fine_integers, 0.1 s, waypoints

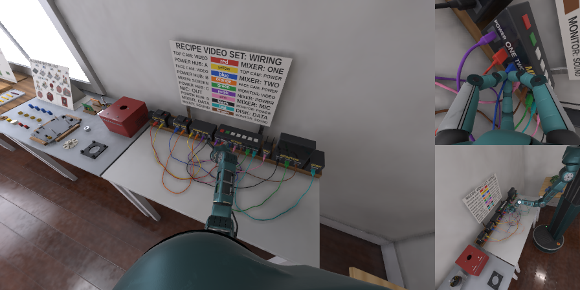R 627 -244 75, 65 -55 -53, -35 -83 42, 4, tips 0 -10 151, 8 5 150, -9 5 151. Base. Head -18 50. Camera 100 -21 774, 62 -20 -76, -30 -95 0
62661,-24406,7470,23410,-2081,10622,355,0,-1047,15131,830,479,15036,-880,508,15090,0,0,0,-3085,8693

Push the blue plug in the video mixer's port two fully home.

63286,-24865,7469,23476,-2001,10652,0,0,-672,14921,480,279,14883,-318,151,14783,37,-1,-5,-3047,8700
